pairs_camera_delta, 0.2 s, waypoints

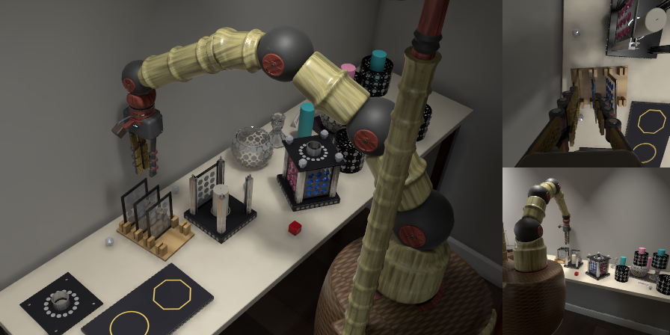R -274 -2 1670, -4 76 65, 81 40 -42, 24. Base. Camera 2056, 5 -76 -65

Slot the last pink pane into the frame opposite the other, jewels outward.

position x=-27 y=+14 z=+0 rotation rx=-0.1 ry=-0.4 rz=+0.2 | base forward=+1 left=+0 turn_left=+0.0
